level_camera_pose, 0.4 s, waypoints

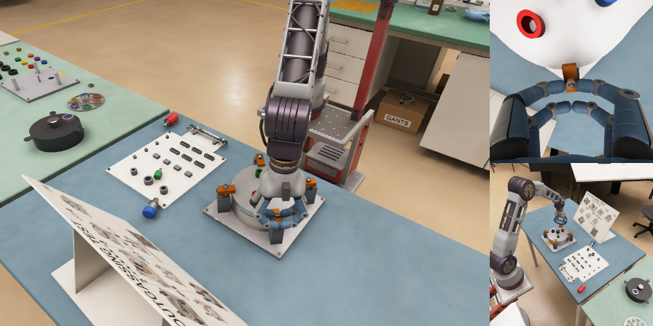R 87 576 483, 1 99 -12, 100 0 6, 12, tips 18 -14 130, 18 14 131, -18 8 131, -18 -8 131. Base. Camera 665, 2 64 77, 100 -2 0
R522644371501599488600500506012t500500500i500500500m500500500r500500500 B500500500

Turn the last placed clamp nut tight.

R525644372508599490576500565000t500508496i500487493m500489493r500510493
